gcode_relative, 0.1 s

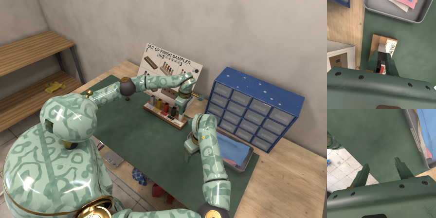R 503 -162 163, 0 0 -100, 100 0 0, 66. L 646 112 113, 1 -1 -100, -93 -37 -1, 20. Base. Camera 137 -433 884, 40 57 -72, 85 -53 5

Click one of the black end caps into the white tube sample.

T2 G91 G1 X0.0 Y0.0 Z0.0 A0.0 B0.0 C0.0 S11.3
